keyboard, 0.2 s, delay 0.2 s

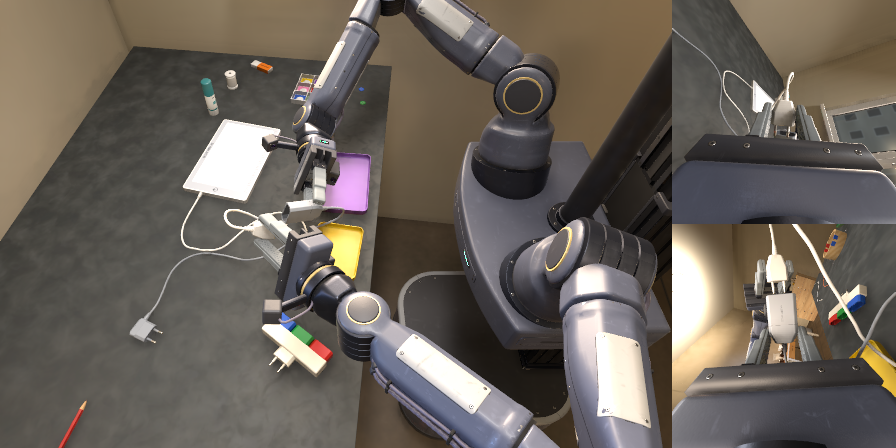R -36 619 500, 3 -6 -100, -35 94 -6, 39. L -108 580 417, -64 14 75, 24 -90 37, 34. Camera 1561, 0 80 60, 100 0 0

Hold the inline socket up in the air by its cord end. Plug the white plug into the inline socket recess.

R> d5 r3 s4 k2 l1 x39 L> r1 w8 i3 q1 j1 x34
